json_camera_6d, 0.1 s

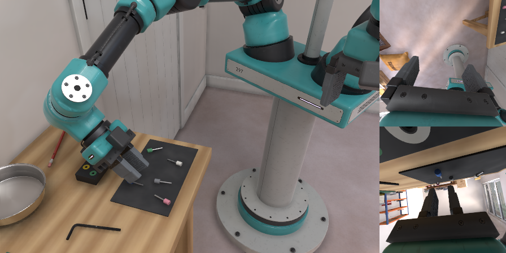R -112 91 676, 69 70 20, 38 -58 72, 24. L 236 -22 427, 0 79 61, -67 -46 59, 94. Camera 538, 0 -79 -61
{"right": {"position": [-0.112, 0.091, 0.676], "rotation": [-0.618, 0.425, 0.661, 0.378, -0.577, 0.724], "gripper": 0.024}, "left": {"position": [0.236, -0.022, 0.427], "rotation": [-0.743, 0.412, -0.528, -0.670, -0.455, 0.587], "gripper": 0.094}}

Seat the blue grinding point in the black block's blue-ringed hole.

{"right": {"position": [-0.113, 0.094, 0.678], "rotation": [-0.602, 0.443, 0.665, 0.374, -0.579, 0.724], "gripper": 0.024}, "left": {"position": [0.236, -0.022, 0.427], "rotation": [-0.743, 0.412, -0.528, -0.670, -0.455, 0.586], "gripper": 0.094}}
